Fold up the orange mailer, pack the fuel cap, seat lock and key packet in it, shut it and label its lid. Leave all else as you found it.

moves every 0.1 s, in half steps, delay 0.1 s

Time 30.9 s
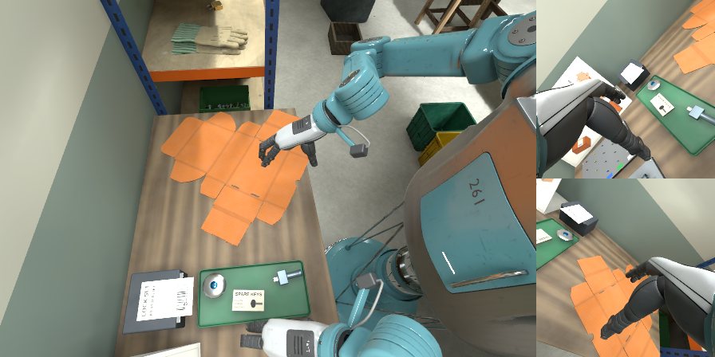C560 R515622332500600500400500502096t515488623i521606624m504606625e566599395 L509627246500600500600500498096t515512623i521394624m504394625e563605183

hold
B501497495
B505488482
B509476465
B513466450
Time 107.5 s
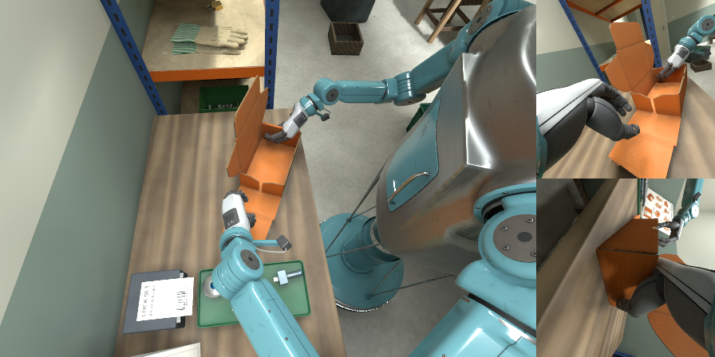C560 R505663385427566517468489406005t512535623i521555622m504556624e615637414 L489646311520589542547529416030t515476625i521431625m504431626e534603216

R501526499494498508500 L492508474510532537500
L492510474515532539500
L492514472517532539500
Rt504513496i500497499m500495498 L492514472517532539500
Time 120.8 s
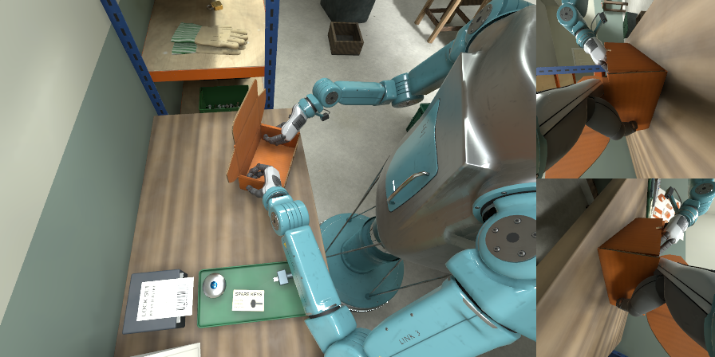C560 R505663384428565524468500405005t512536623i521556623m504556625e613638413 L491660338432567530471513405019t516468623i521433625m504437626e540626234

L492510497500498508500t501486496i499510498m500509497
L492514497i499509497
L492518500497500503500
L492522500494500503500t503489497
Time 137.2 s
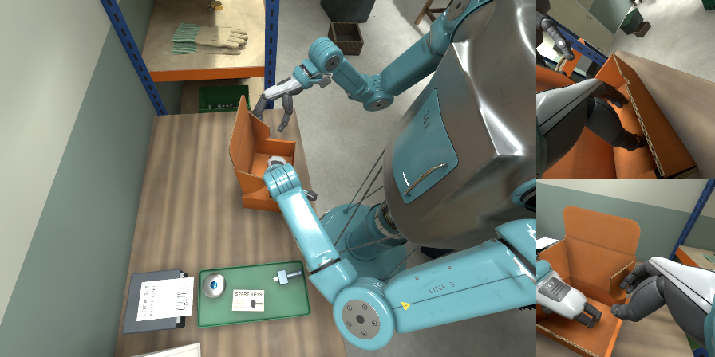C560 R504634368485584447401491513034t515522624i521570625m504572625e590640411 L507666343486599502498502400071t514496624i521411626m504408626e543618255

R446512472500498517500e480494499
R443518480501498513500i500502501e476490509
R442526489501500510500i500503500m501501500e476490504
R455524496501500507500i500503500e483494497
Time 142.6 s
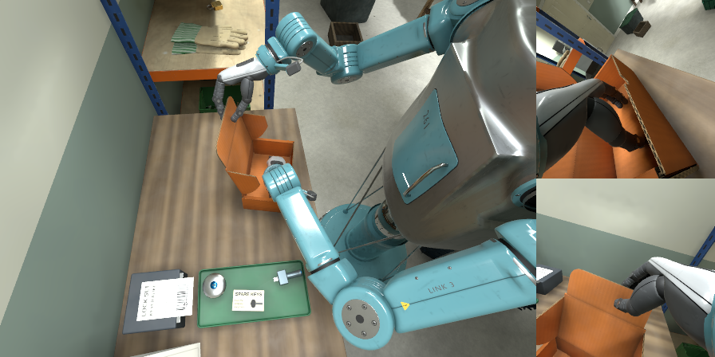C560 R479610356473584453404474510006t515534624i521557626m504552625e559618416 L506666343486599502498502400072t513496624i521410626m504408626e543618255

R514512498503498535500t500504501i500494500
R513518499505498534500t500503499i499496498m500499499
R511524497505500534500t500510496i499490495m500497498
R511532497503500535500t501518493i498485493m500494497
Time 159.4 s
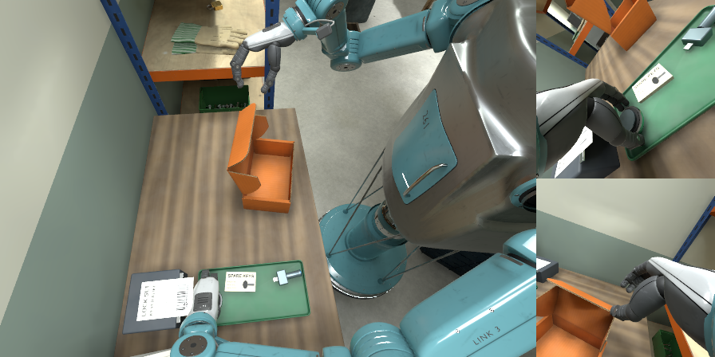C560 R493599370477589460403479509040t515519625i522575625m504575625e561614426 L469666261489599499513500401061t515493625i521415626m504419625e543604236

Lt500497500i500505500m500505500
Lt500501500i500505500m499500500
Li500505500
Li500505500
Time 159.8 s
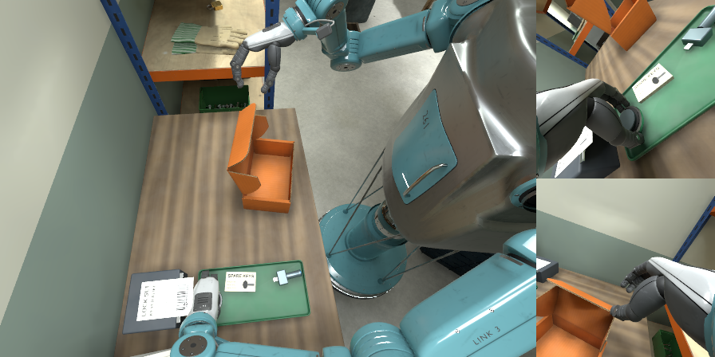C560 R493599370477589460403479509040t515519625i522575625m504575625e561614426 L469666261489599499513500401056t515492625i521419626m504423626e543604236

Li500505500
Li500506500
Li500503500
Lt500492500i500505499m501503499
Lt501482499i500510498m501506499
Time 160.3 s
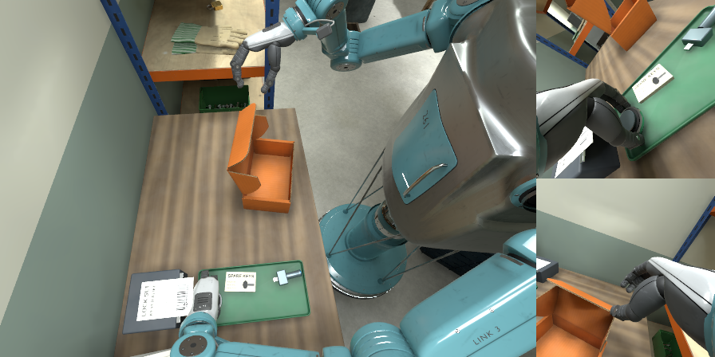C560 R493599370477589460403479509040t515519625i522575625m504575625e561614426 L469666261489599499513500401055t515493625i521425626m504422625e543604236

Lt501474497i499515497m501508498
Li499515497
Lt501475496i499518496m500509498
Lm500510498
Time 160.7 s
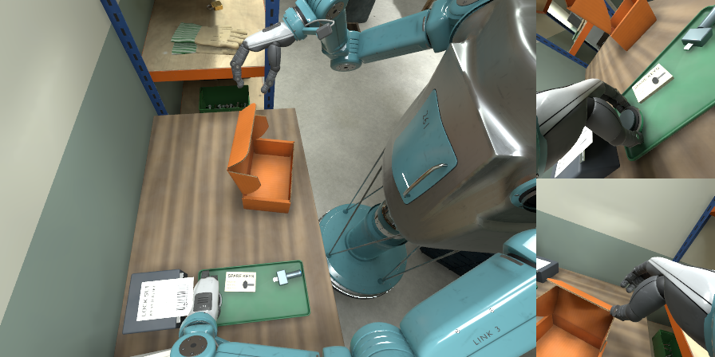C560 R493599370477589460403479509040t515519625i522575625m504575625e561614426 L469666261489599499513500401051t515490625i521425625m504424625e543604236

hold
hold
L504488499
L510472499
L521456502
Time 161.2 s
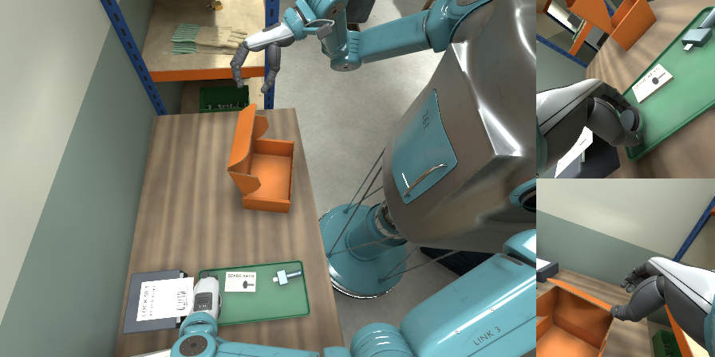C560 R493599370477589460403479509040t515519625i522575625m504575625e561614426 L470665261490599499513500401050t515490625i521426625m504424625e543604235

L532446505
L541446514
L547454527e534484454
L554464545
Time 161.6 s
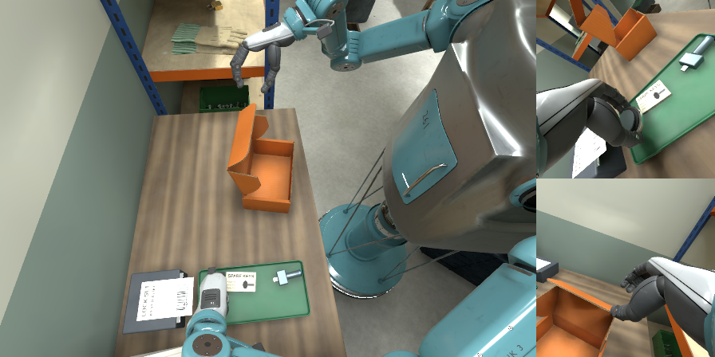C560 R493599370477589460403479509040t515519625i522575625m504575625e560614426 L476655263489599498513500401050t515490624i521426625m504425625e550602226

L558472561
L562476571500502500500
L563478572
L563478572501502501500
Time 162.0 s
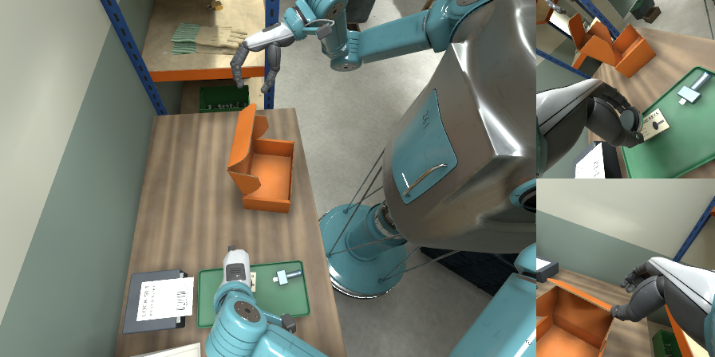C560 R493599370477589460403479509040t515519625i522575625m504575625e561614426 L488649274489599498513499401050t515490624i521426625m504425625e556600219

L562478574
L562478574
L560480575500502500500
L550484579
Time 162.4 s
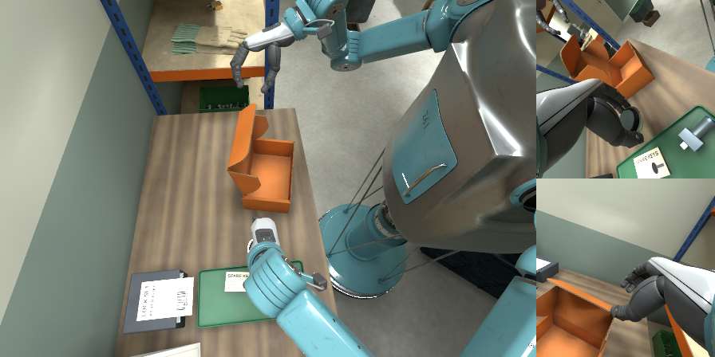C560 R493599370477589460403479509040t515519625i522575625m504575625e561614426 L501644290488599498512500401050t515490624i521426625m504425625e558601218

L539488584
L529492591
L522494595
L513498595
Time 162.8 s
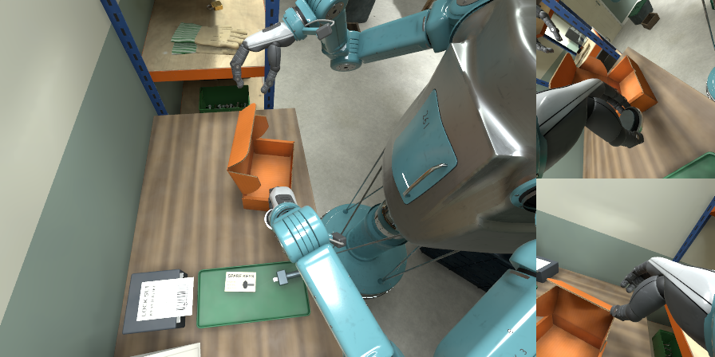C560 R493599370477589460403479509040t515519625i522575625m504575625e561614426 L509642308488599498511499401050t515490624i521426625m504425625e553605225

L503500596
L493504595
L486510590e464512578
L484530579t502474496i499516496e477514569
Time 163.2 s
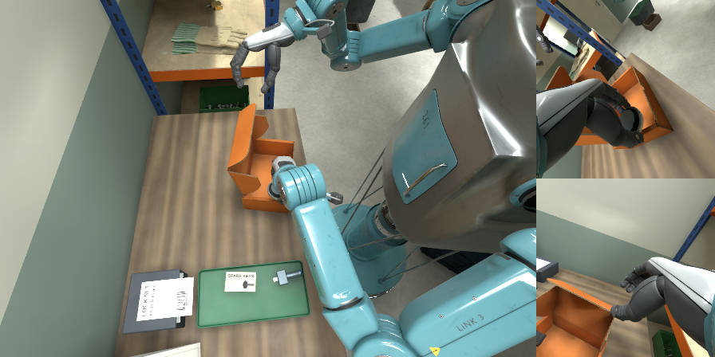C560 R493599370477589460403479509040t515519625i522575625m504575625e560614426 L510642325488599498511499401050t515490624i521426625m504425625e544611241

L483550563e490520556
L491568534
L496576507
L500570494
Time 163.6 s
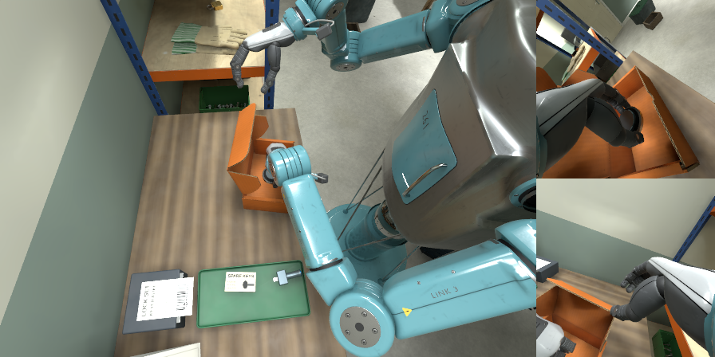C560 R493599370477589460403479509040t515519625i522575625m504575625e560615426 L507652341488599498511499401050t515490624i521426625m504425625e541614253

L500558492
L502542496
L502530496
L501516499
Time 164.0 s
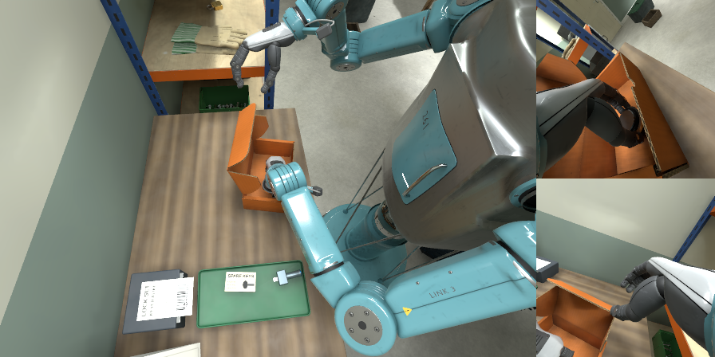C560 R493599370477589460403479509040t515519625i522575625m504575625e560614426 L507664340488599498511499401050t515490624i521426625m504425625e545619253

hold
hold
Lt501487499i500508499m500504499
L500498500t500499500i500500501m500500501
L499494501t500501500i500499500m500499500
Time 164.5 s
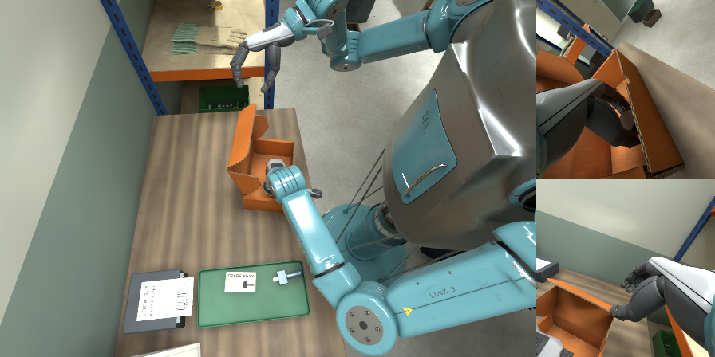C560 R493599370477589460403479509040t515519625i522575625m504575625e560615426 L507666340488599499511500401051t515491624i521426625m504425625e545619253

L501482504t500501500i500498500m500498500
L505446509500500503500t500502500i500498499m500498499
L510414507500498503500t500502500i500498500m500497500
L513406490500494503500t500507500i500488500m500489500
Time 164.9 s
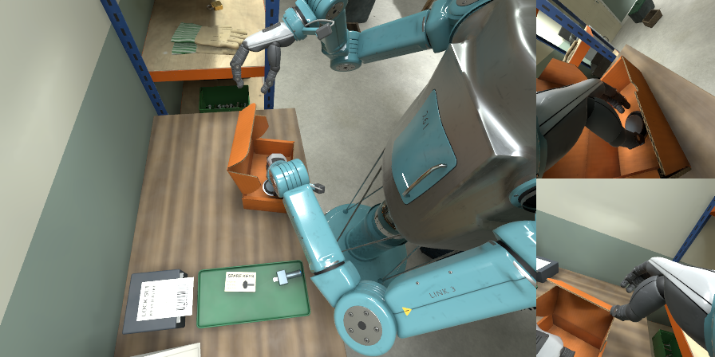C560 R493599370477589460403479509040t515519625i522575625m504575625e560615426 L507658341487599498511500401056t515493624i521423625m504422625e544618253

L513416471500490500500t500507500i500486500m500487500
L514440442500486500500t500504500
L516464421500484500500t500499500
L515482406499484499500t500498500
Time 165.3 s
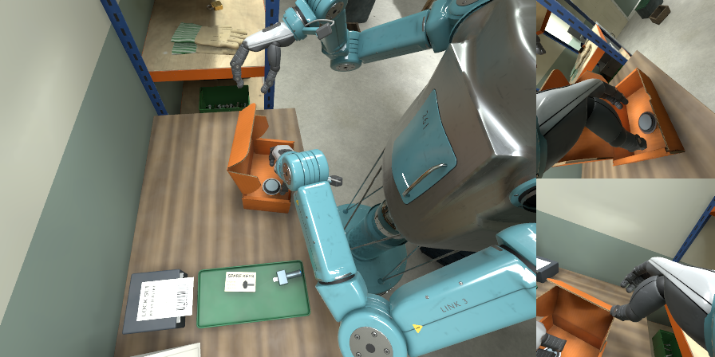C560 R493599370477589460403479509040t515519625i522575625m504575625e560615426 L511643333486599497519500402075t515499625i521410625m504410625e542613247

L512488400499486499500
L511492398
L507494397
L504500397
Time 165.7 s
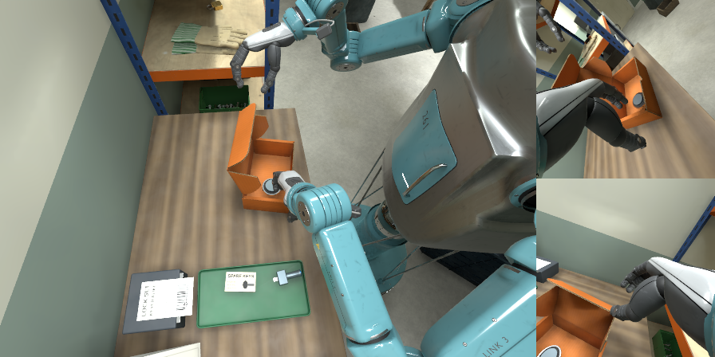C560 R493599370477589460403479509040t515519625i522575625m504575625e560615426 L514640312486599496527500404074t515497624i521409625m504409625e552608228

L501504397
L498510397500502500500
L496516397
L494522398500502500500
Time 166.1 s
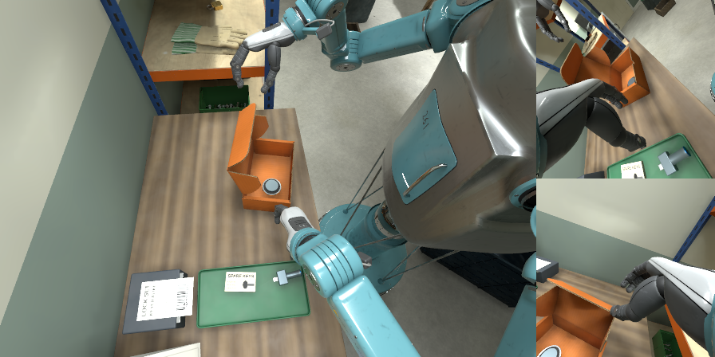C560 R493599370477589460403479509040t515519625i522575625m504575625e560615426 L514642290486599496526500403074t515497624i521409625m504409625e565598212

L494520406500502500500
L496514440
L498504477
hold
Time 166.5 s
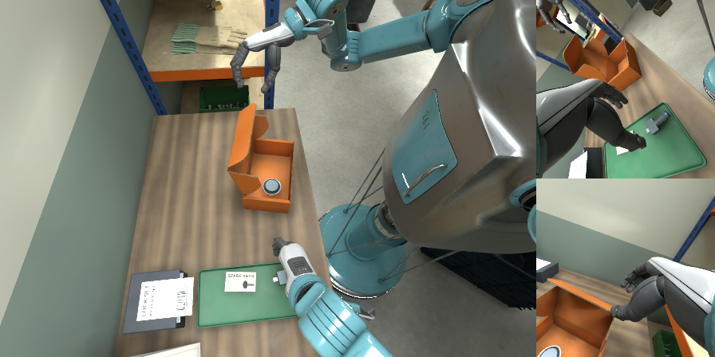C560 R493599370477589460403479509040t515519625i522575625m504575625e560615426 L513645274486599497525501403074t515497624i521409625m504409625e575587204

hold
hold
L500520500t500495500i500505500m500505500
L500540500499498499500
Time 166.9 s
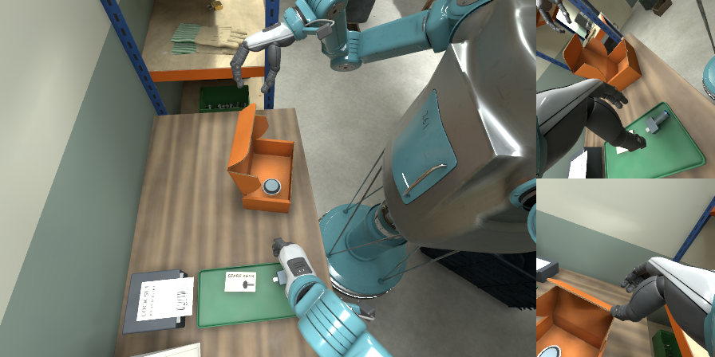C560 R493599370477589460403479509040t515519625i522575625m504575625e560615426 L513645274486599497525500403073t515497624i521409625m504409625e575587204

L501548499i500505500m500505500
L501548499500496500500t500496500i500505500m500505500
L501546499t500496500i500505500m500505500
L500544500500496500500t500496500
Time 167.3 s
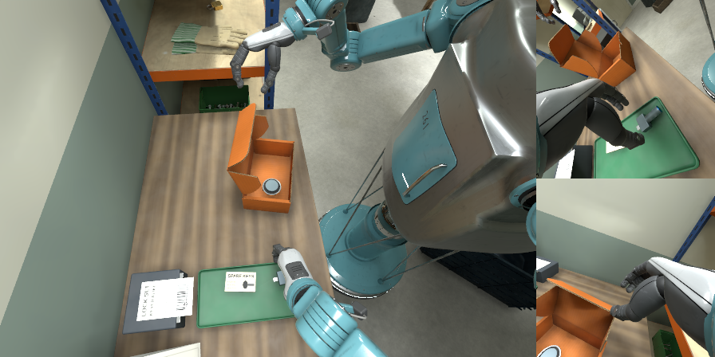C560 R493599370477589460403479509040t515519625i522575625m504575625e560615426 L513654274487599496527500404063t516493624i521415625m504415625e575591205

L500536500t500499500i500501500m500501500
L500526500t500491500i500506500m500503500
L500520500t500499500i500501500m500501500
L501516499t500492500i500505500m500503500
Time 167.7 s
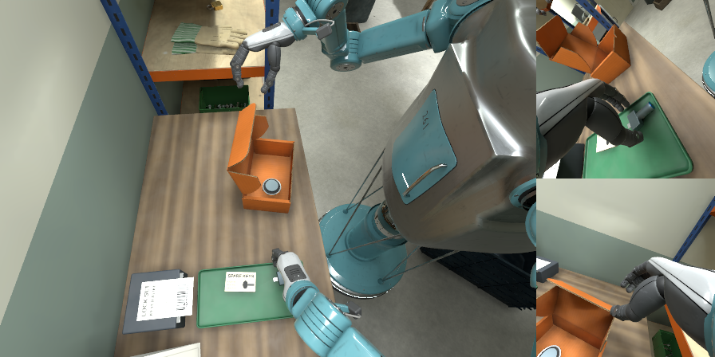C560 R493599370477589460403479509040t515519625i522575625m504575625e560615426 L513662274487599496528500404052t516486625i521421625m504419625e575594206

L502510493t499502500i500497500m500499500
L503504489
L503500486
L503502486t500502500
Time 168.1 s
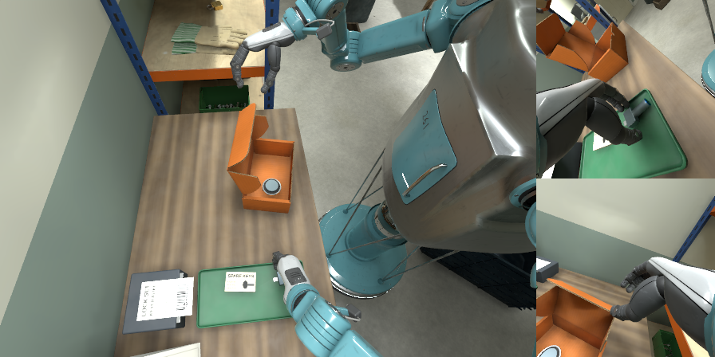C560 R493599370477589460403479509040t515519625i522575625m504575625e560615426 L514664273487599496528500404051t515486625i521420625m504419625e575594206

L502508493
L500514497
L500512500
hold
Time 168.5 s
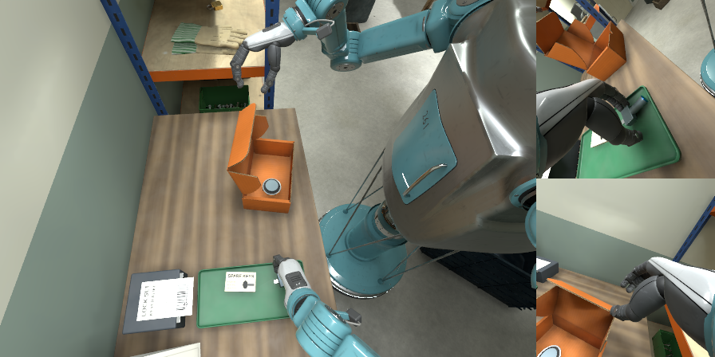C560 R493599370477589460403479509040t515519625i522575625m504575625e560615426 L514665271487599496528500404054t515487625i521418625m504418625e576594206

hold
Lt500497500i500503500m500503500
Lt500495500i500505500m500505500
hold
Lt500495500i500505500m500505500
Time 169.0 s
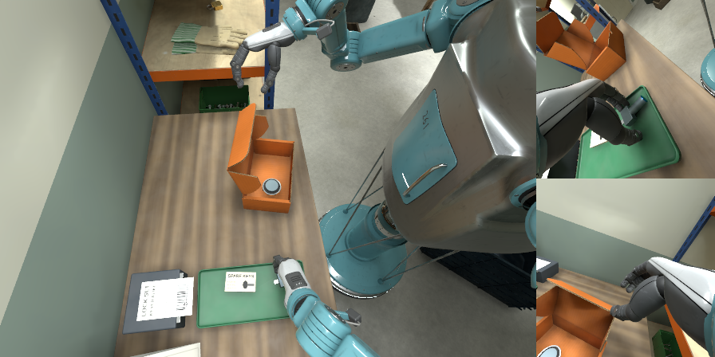C560 R493599370477589460403479509040t515519625i522575625m504575625e560615426 L514666271487599496528500404052t515486625i521419625m504420625e576594206

Lt500496500i500505500m500505500
Lt500496500i500505500m500505500
Lt500496500i501505500m500505500
Lt500495500i501505500m500505500
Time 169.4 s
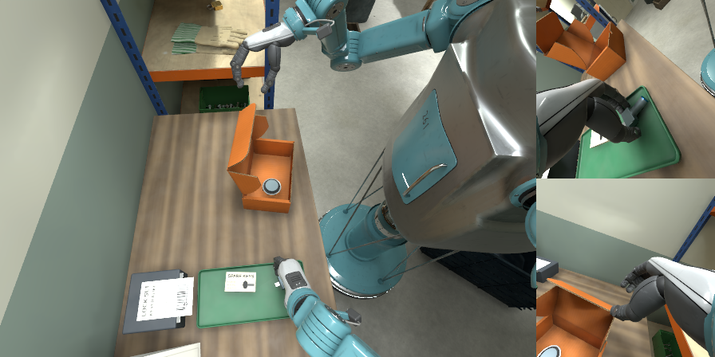C560 R493599370477589460403479509040t515519625i522575625m504575625e560615426 L514666271487599496528500404040t515480625i521425625m504426625e576594206

Lt500495500i500505500m500505500
Lt500495500i500505500m500505500
Lt500500499i500506500m500501500
Lt500496499i500503499m500501499
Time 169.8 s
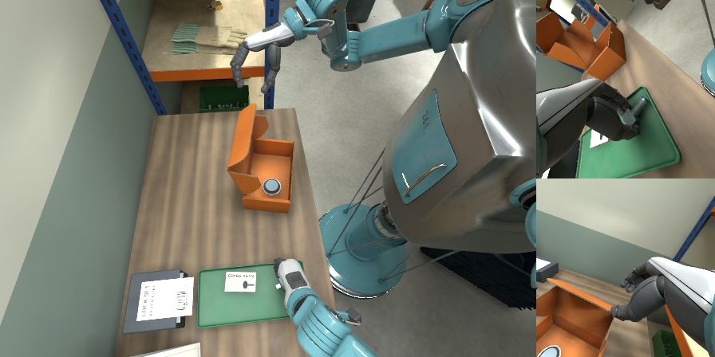C560 R493599370477589460403479509040t515519625i522575625m504575625e560615426 L514666271487599496528500404033t515477625i521428626m504431626e576594206

Lt501488497i500506498m500503498
Lt501480495i500510497m500506498
L501498499t501480495i500511497
L500472500500502500500t501482495
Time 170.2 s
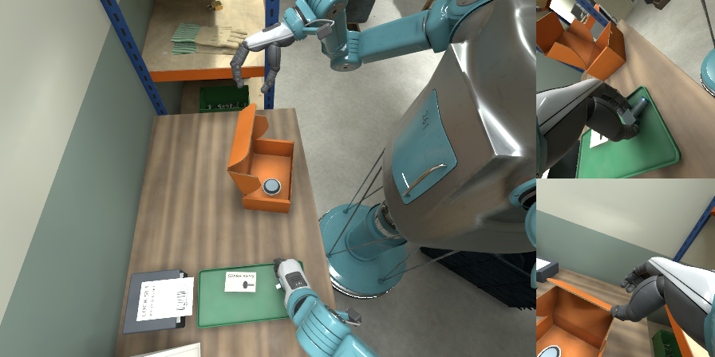C560 R493599370477589460403479509040t515519625i522575625m504575625e560615426 L514666271487599496528500404030t515475624i521429625m504431625e576594206

L500446503500504500500m501507498
L498434516499506501500
L501436533500508500500
L500442561500512500500e470510515
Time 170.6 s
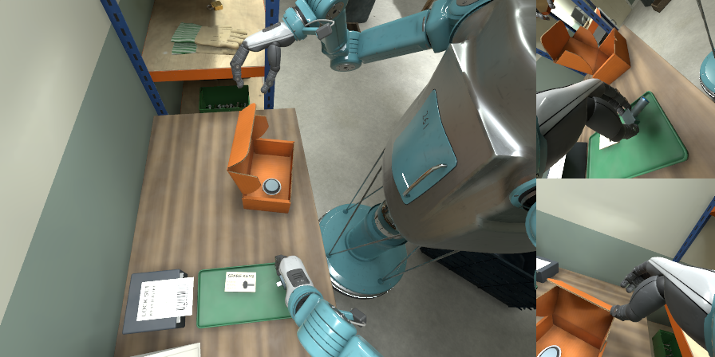C560 R493599370477589460403479509040t515519625i522575625m504575625e560614426 L514657272487599496526499403029t515474624i522430625m504431625e576591205

L501450585500514500500
L502456600500516500500
L500460605501516499500
L496470606501516499500
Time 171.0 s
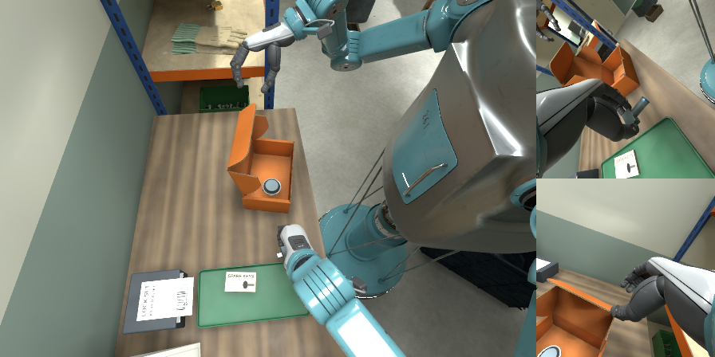C560 R493599370477589460403479509040t515519625i522575625m504575625e561614426 L514646288486599497516499401029t515474624i522430625m505431625e567596210

L493482609500514500500
L490492612501512501500
L489496613501510501500
L489500610500508500500t503483496i499511498
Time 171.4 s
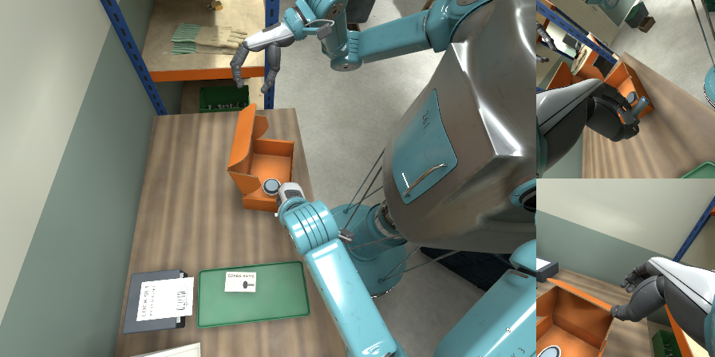C560 R493599370477589460403479509040t515519625i522575625m504575625e561614426 L513642308486599498507499400029t515474624i522430625m505431625e552606226

L490502612500506500500
L490504612501506501500
L487508606
L476526591500504500500
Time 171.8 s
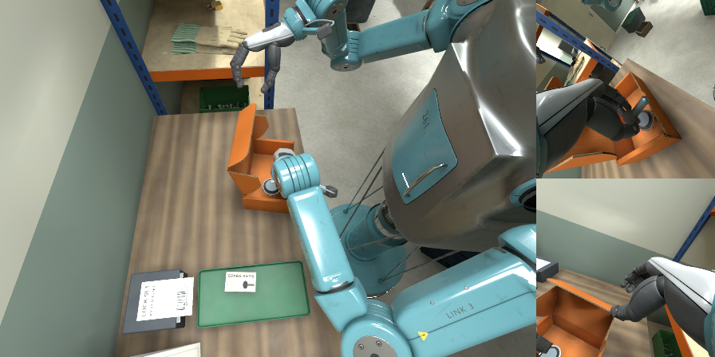C560 R493599370477589460403479509040t515519625i522575625m504575625e561614426 L510642334486599499501499400029t516475624i521430625m505432625e541611247

L465546577
L465566556
L472576537
L482574522
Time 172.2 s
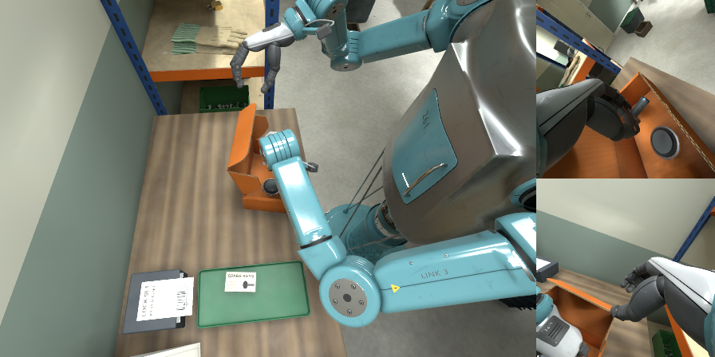C560 R492599370477589460403479509040t515519625i522575625m504575625e561614426 L504651351487599499499499400029t516475624i521430625m505432625e537613264

L490564512
L494548506
L499534501
L499518499
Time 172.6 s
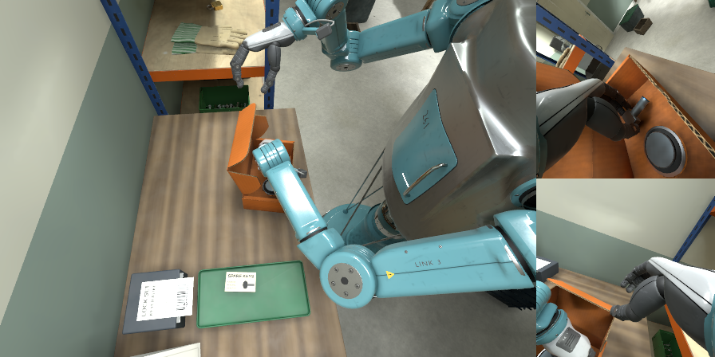C560 R493599370477589460403479509040t515519625i522575625m504575625e561614426 L501664355486599499499499400029t516475624i521430625m505432625e540617269

hold
L500504497500500500500t501482495
hold
hold
Lt500491498i500505499m500503499
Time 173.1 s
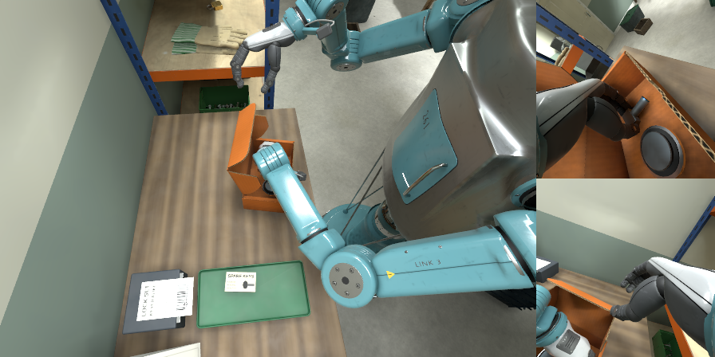C560 R493599370477589460403479509040t515519625i522575625m504575625e561614426 L501666355486599500499500400029t516475624i521430625m505432625e540618269

L500502497t501500500i501500500m500501500
L499496496t500501500i500499500m500499500
L500484492t500501500i500498500m500498500
L508452482500496500500t500501500i500498500m500497500
L516422468500492500500t500502500i500497500m500497500
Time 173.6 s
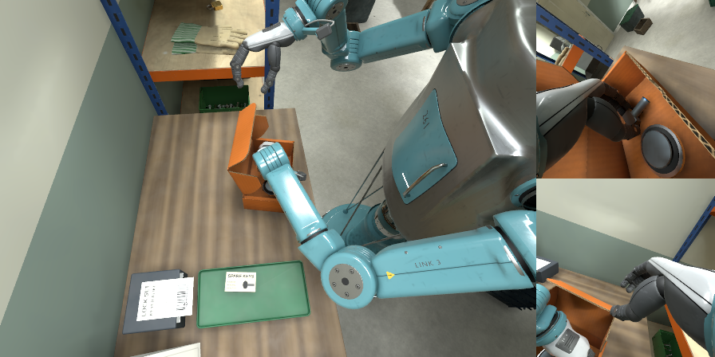C560 R493599370477589460403479509040t515519625i522575625m504575625e561614426 L501666354486599500499500400033t516477625i522429625m505431625e540617268

L527418453500486500500t500508500i500492500m500492500e493478440
L533428439500480500500t499513500i500487500m500487500
L533444427499478499500t499517500i500483500m500483500
L529456417499478499500t499519500i499482500m500482500
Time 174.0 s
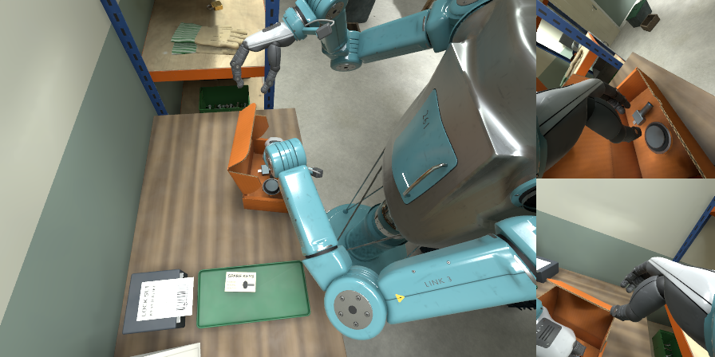C560 R493599370477589460403479509040t515519625i522575625m504575625e561614426 L506649345486599499509500400047t516483625i522421625m505423625e540614256

L525470407499478499500t500519500i499485501m500482500
L517480401500476500500t500515499i500488499m500486499
L507488405500470500500t500508499m500492500
L497492412499464499500i500497500
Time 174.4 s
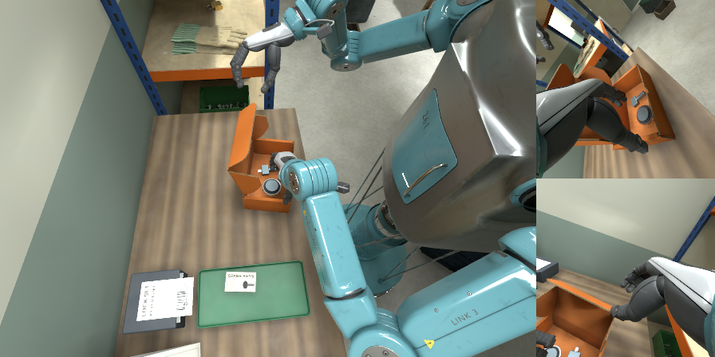C560 R493599370477589460403479509040t515519625i522575625m504575625e561614426 L512642326486599496525500403091t515506625i521400626m504401626e546612239

L488496418499456499500m500499500
L481498422500450500500
L475500424500448500500
L471500426500448500500
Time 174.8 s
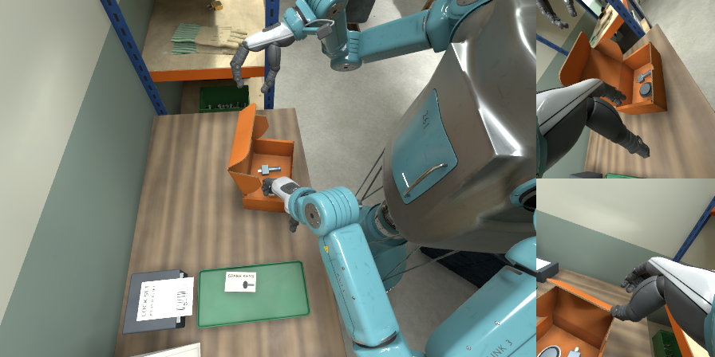C560 R493599370477589460403479509040t515519625i522575625m504575625e561614426 L510641308488599492554500416096t515509624i521397625m504398625e555609226

L464504430500448500500
L458508432500446500500
L454510437499446499500
L451512439497448500500
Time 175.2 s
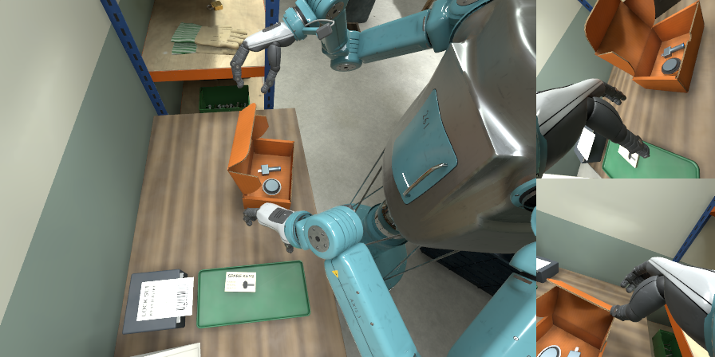C560 R493599370477589460403479509040t515519625i522575625m504575625e561614426 L504641295491599489578500438096t515509624i521397625m504398625e560607221

L451512439499448501500
L451512439499448501500
L449512438500448500500
L452510444500450500500
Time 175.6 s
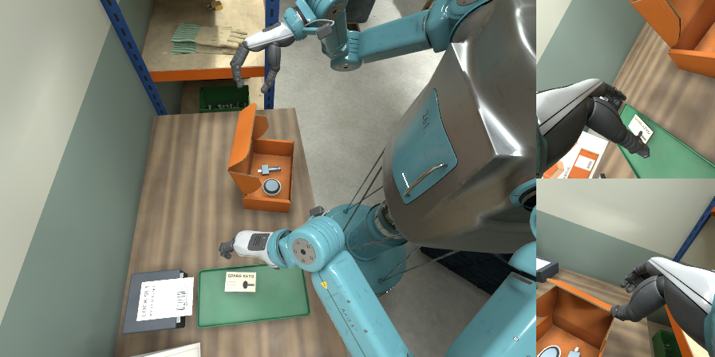C560 R493599370477589460403479509040t515519625i522575625m504575625e561614426 L493644280497599486597500477096t515509624i521397625m504398625e560609222

L471506464499468501500
L490502487
hold
hold
